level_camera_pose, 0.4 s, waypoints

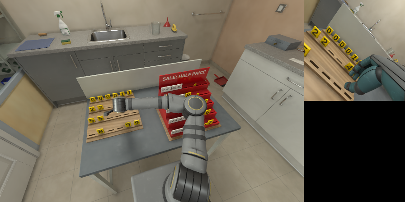R -187 567 487, -4 99 14, -26 -14 95, 17, tips 13 24 105, 18 54 105, 4 53 105. Base. Head -17 46. Camera 698, 0 72 70, 100 0 0
R453642372496599514474486595017t500500500i500500500m500500500 B500500500 E500500

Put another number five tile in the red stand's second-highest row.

R414656370496599515471484595017t500499500
